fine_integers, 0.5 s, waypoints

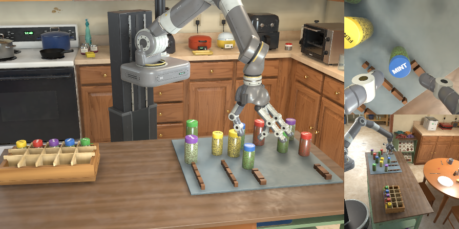R 696 -83 144, 4 1 -100, 97 22 4, 50, tips 0 -37 176, 30 125 157, 0 36 178, -30 124 157. Base. Camera 1414 -1100 660, -69 63 -35, 67 74 0
69589,-8331,14381,19432,24333,523,4980,0,-3747,17571,3034,12472,15692,0,3563,17823,-3034,12442,15702,0,0,0

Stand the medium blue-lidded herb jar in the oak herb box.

69619,-8461,10076,19427,24327,537,4992,0,-3758,17564,3034,12444,15717,0,3572,17816,-3034,12416,15733,-8,-4,-1
